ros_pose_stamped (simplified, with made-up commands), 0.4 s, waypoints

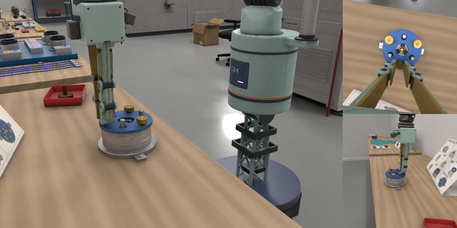R 876 426 951, 0 0 -100, 1 100 0, 24. Camera 1084 1135 1231, -44 -82 -37, -88 48 -1
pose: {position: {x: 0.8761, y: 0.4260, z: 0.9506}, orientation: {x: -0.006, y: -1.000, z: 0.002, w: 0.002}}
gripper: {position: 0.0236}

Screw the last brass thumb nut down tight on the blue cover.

pose: {position: {x: 0.8761, y: 0.4259, z: 0.9486}, orientation: {x: -0.041, y: -0.999, z: 0.001, w: 0.001}}
gripper: {position: 0.0151}
